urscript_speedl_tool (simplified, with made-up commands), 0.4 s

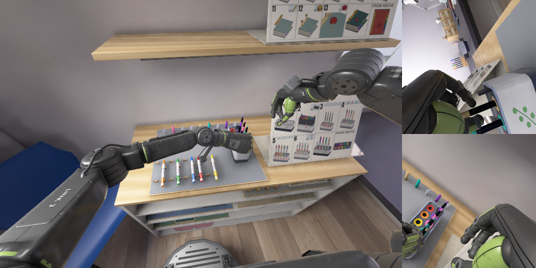R 260 310 378, 0 100 1, -14 -1 99, 13, tips 20 24 125, 21 61 126, 5 43 114, -9 34 64, -20 35 59. L 192 461 404, 57 43 70, -77 -1 64, 0, tips 21 -37 125, 21 -66 126, 5 -37 69, -9 -34 64, -20 -36 59. Base. Camera 585, 0 72 70, 100 0 0

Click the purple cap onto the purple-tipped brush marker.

right: speedl(in_tool([0.016, 0.015, 0.011, -0.01, -0.07, -0.01]), a=5)
right: rq_move(220)
right: set_thumb([0.000, 0.000, 0.000])
right: set_index([0.000, 0.000, 0.000])
right: set_middle([0.000, 0.000, 0.000])
right: set_ring([0.000, 0.000, 0.000])
right: set_little([0.000, 0.000, 0.000])
left: speedl(in_tool([0.011, 0.093, -0.144, -0.04, 0.13, -0.13]), a=5)
left: rq_move(254)
left: set_thumb([0.000, 0.000, 0.000])
left: set_index([0.000, 0.000, 0.000])
left: set_middle([0.000, 0.000, 0.000])
left: set_ring([0.000, 0.000, 0.000])
left: set_little([0.000, 0.000, 0.000])
set_base([0.000, 0.000, 0.000])
